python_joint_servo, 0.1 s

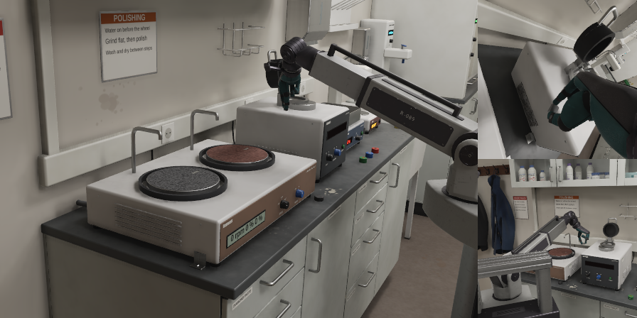R joints 54 108 168 -28 -86 43, 388 -603 277, -6 5 -100, -20 -98 -3, 2, tips 14 29 123, 16 59 122, 7 32 70, -8 29 64, -17 31 56. Torso joints 680. Camera 1040 1169 661, -25 -92 -30, -97 26 3
arm.servo_j([0.947, 1.888, 0.168, -0.481, -1.495, 0.745])
arm.gripper.move(0.002)
arm.move_thumb(0.014, 0.029, 0.123)
arm.move_index(0.016, 0.059, 0.122)
arm.move_middle(0.007, 0.032, 0.070)
arm.move_ring(-0.008, 0.029, 0.064)
arm.move_little(-0.017, 0.031, 0.056)
torso.move(0.680)

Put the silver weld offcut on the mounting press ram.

arm.servo_j([0.981, 1.890, 0.191, -0.531, -1.550, 0.867])
arm.gripper.move(0.000)
arm.move_thumb(0.018, 0.047, 0.116)
arm.move_index(0.018, 0.045, 0.118)
arm.move_middle(0.007, 0.033, 0.069)
arm.move_ring(-0.008, 0.029, 0.063)
arm.move_little(-0.017, 0.031, 0.057)
